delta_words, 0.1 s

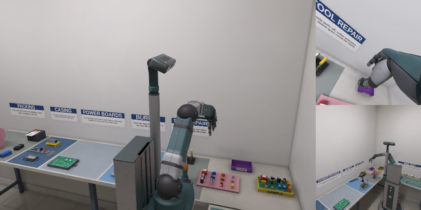R 353 669 1526, 5 99 10, 49 -11 86, 33, tips 15 13 125, 15 80 126, 6 43 74. Base. Camera 969, -1 29 96, 100 3 0

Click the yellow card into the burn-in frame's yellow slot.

R left 35 down 32 away 36 tipnear 2 ccw 4 tipleft 1 open 1t500499500i500500500m500500500 B500500500
